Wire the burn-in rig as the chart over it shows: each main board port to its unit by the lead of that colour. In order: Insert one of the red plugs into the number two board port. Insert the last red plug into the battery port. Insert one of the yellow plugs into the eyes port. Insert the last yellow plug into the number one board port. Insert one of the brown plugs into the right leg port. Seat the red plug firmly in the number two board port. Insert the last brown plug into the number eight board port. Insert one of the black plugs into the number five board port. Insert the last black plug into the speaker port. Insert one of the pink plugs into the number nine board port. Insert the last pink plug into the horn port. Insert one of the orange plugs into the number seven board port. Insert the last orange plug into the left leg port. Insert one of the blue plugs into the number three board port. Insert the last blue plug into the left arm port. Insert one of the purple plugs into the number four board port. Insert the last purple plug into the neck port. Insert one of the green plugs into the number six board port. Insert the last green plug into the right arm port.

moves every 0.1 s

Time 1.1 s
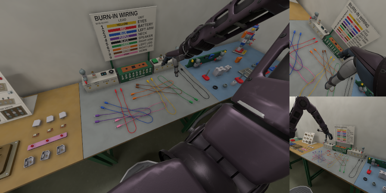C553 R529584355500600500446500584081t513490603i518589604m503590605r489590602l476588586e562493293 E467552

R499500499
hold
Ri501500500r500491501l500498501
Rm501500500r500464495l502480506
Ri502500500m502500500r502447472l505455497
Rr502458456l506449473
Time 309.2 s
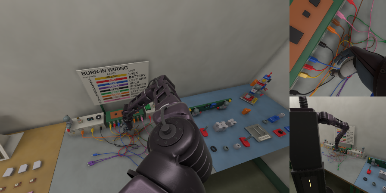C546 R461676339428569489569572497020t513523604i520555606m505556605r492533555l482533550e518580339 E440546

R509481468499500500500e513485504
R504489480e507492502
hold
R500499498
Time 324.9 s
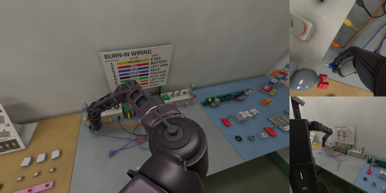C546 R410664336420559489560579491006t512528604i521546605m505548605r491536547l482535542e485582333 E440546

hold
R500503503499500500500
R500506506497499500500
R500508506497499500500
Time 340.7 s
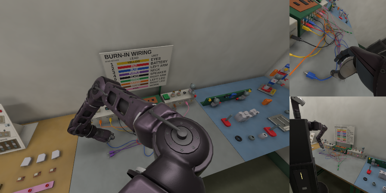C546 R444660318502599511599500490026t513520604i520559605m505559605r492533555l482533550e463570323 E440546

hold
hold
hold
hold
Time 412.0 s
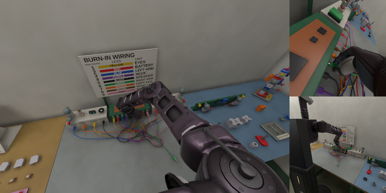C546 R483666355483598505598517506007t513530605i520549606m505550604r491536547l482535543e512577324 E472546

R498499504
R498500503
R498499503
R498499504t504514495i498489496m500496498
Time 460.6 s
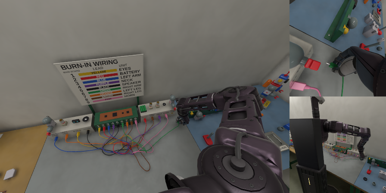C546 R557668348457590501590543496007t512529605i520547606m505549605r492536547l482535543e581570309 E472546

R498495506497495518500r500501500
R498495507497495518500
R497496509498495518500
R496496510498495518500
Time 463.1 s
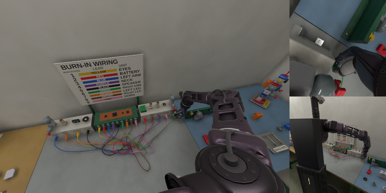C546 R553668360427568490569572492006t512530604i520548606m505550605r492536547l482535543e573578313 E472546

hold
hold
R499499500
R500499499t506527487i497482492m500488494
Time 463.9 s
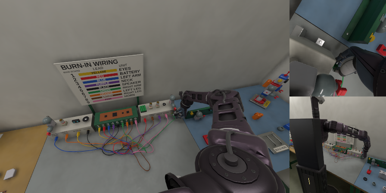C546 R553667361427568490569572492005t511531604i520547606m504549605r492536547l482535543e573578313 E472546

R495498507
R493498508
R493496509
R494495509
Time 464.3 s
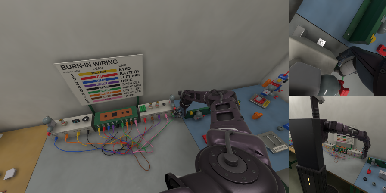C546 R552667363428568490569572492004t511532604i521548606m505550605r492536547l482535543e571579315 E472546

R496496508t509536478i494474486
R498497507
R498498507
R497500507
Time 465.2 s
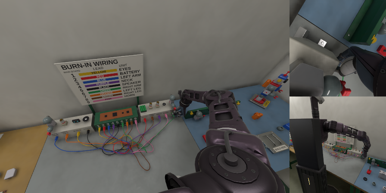C546 R552667363428568490569572492005t511532604i520548606m505550605r492536547l482535543e570580315 E472546

R501500497
R501500495
hold
Rt508534480i495476487m498483490
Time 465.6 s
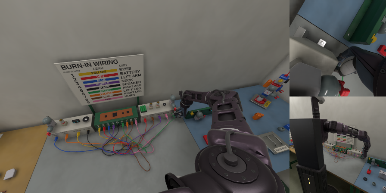C546 R553668361427568491569572492005t513531604i520547606m506549605r492536547l482535543e573578313 E472546

Rt508537477i494475486m498482489
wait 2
Rt504521491i496486494m499490495
Rt501500500i499500500m501500500
Rt500498500i500502500m500502500
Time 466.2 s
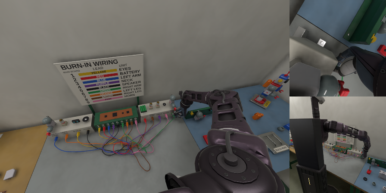C546 R553668361427568491569572492007t513529605i521548606m507549605r492536547l482535543e573578313 E472546

Rt500497500i500504500m500505500
R500499498t499492499i501511499m500510500r500500501l500500501
Ri499509499m499506500r500497503l501498502
Rt499495500i499505500r500499504l500499504
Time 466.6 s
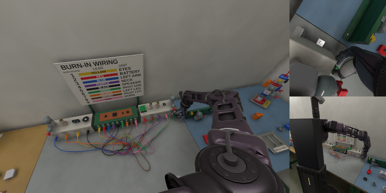C546 R553668361427568491569572492022t513522604i521557605m506557605r492535548l482534544e573578313 E472546

Rt500499500r500498504l500499503
R501498498500500501500i500499500r500500505
R504496497500500502500t500501500l500500501
R510490490500500505500r500500502l500500501
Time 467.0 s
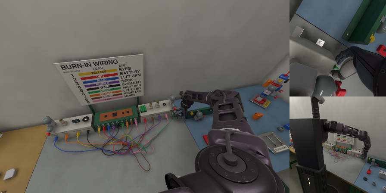C546 R554667361427567490568573492024t513521604i520557605m506557605r492534554l482533547e574578312 E472546

R518481480501500508500r500500501l500500501
R522474469502500511500r500500501l500500501
R522472461502500513500l501500501
R517474461501500512500l501500501
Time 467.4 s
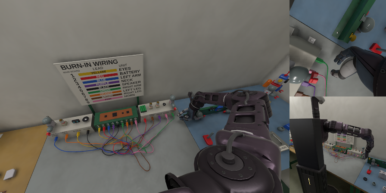C546 R560660353420559492560580493023t513521604i520557605m506557605r492534555l482533548e587570303 E472546

R512478465500500510500l500500501
R506485475500500507500l500500501
R502492487l500500501
hold
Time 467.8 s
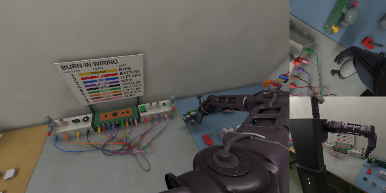C546 R564652341413549493550587494023t513521604i520557605m506557605r492534555l482533549e594563296 E472546

R499500499
hold
R497499497500499500500t500494500i500506500m500506500
R487493489500498499500t500482500i500518500m500518500
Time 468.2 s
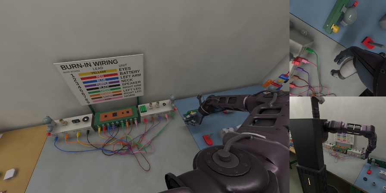C546 R564652340413549492549587494026t513520604i520559605m506559605r492534555l482533550e595563295 E472546

R474487481501496498500t500472500i500528500m500529500
R457486475501492497500t500475499i499522499m500525500
R443489473502489496500t500485498
R435493475503487495500i500504499
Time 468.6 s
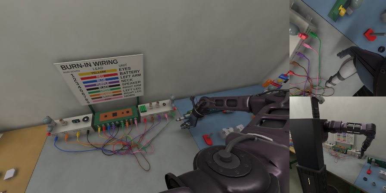C546 R549648332416552485553585500081t513491604i520584606m506588606r492534555l482533550e596559293 E472546

R433496477503486494500
R432498479504485494500
R432500480504485494500i500503499e475520529
R431501481505485495500e466523534
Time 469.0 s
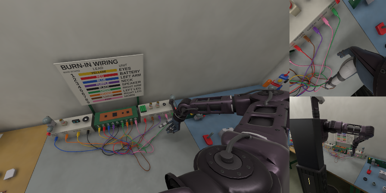C546 R524647323425560472558580515081t513490603i520588605m506590605r492534555l482533550e590565300 E472546

R432502482505485495500e460522536
R431503482506485496500
R430504482506484496500
R431504483507484496500
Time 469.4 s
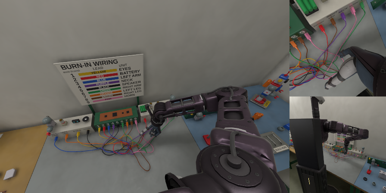C546 R497648316436567462558574533081t513490603i520589604m506590605r492534555l482533550e573575314 E472546

R431504483507484497500
R432504483507485498500
R432505483507485498500e427510517
R440504485507486498500e432500513
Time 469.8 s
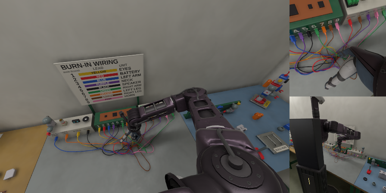C546 R472651310447573456552568552081t513490603i520589604m506590605r492534555l482533550e546583323 E472546

R451503488507488499500
R472502493504493500500
R489501496
hold
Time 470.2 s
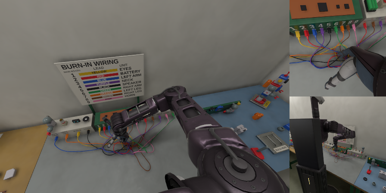C546 R459652307453576455546564561081t513490603i520589604m506590605r492534555l482533550e531583325 E472546

hold
hold
R504491489503500498500e496489504
R510481477505500496500e490476508
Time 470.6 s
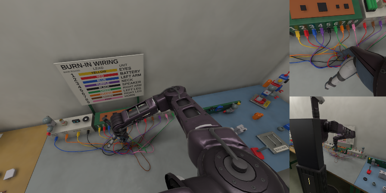C546 R459651306453577456546564562081t513490603i520589604m506590605r492534555l482533550e531582325 E472546

R516471465507500495500e482464510
R519467458508500494500e471458508
R520465455509500493500e460455504
R520465455509500492500e451453499
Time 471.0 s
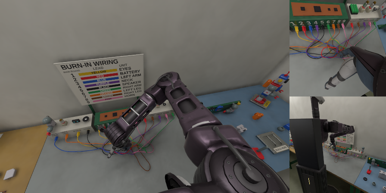C546 R466639291459584465550553568081t513490603i520589604m506590605r492534555l482533550e521567328 E472546

R518469461508500493500e449456492
R516475468507500494500
R510485481504500496500e470474490
hold
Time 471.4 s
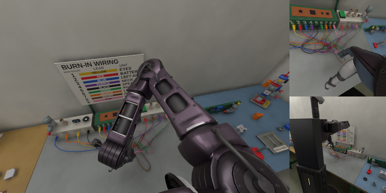C546 R473629280465590473554543572081t513490603i520589604m506590605r492534555l482533550e505554326 E472546

hold
R500500499
hold
hold
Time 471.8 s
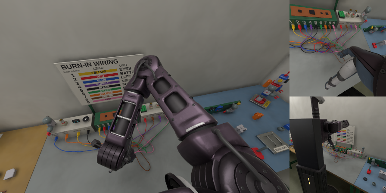C546 R473629279466590473554543572081t513490603i520589604m506590605r492534555l482533550e503552325 E472546

hold
hold
hold
hold
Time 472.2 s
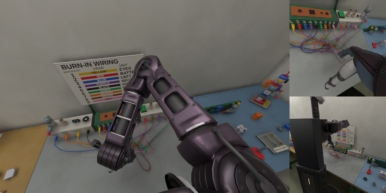C546 R473629279466590473554543572081t513490603i520589604m506590605r492534555l482533550e503552325 E472546

hold
hold
hold
hold
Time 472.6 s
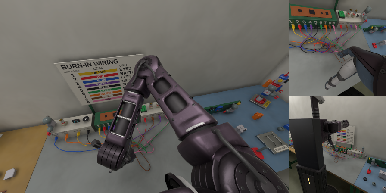C546 R473629279466590473554543572081t513490603i520589604m506590605r492534555l482533550e503552325 E472546

done
